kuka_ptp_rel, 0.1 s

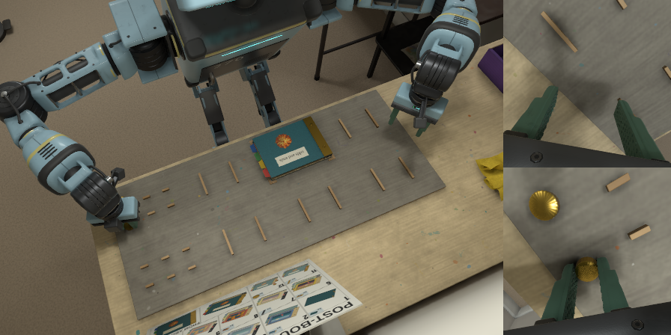R joints 113 86 -83 113 -92 88 -136, 419 -464 26, 0 0 -100, 28 96 0, 24. L joints 126 58 -83 110 -85 98 -2, 490 299 109, 0 0 -100, -81 -59 0, 64. Torso joints 320. Base. Camera 847 -250 954, -43 14 -89, 39 92 -4

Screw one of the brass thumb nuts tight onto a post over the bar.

R: PTP_REL {A1 1.27, A2 0.11, A3 1.57, A4 0.20, A5 1.21, A6 2.55, A7 0.05}
R: GRIP(0.0)
L: PTP_REL {A1 0.00, A2 0.08, A3 0.01, A4 0.06, A5 0.01, A6 -0.01, A7 -0.02}
